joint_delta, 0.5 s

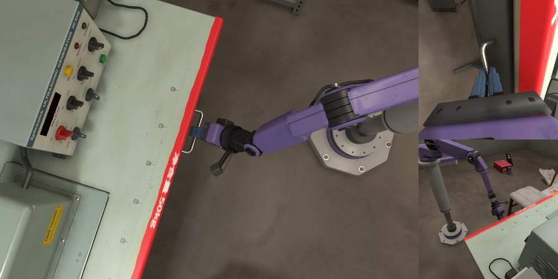R joints -21 -14 95 63 55 -29 64, 620 280 34, 71 0 -70, 70 1 71, 10. Camera 543 398 1056, 4 -11 -99, -95 -30 0

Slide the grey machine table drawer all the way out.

R517442465615457453604491
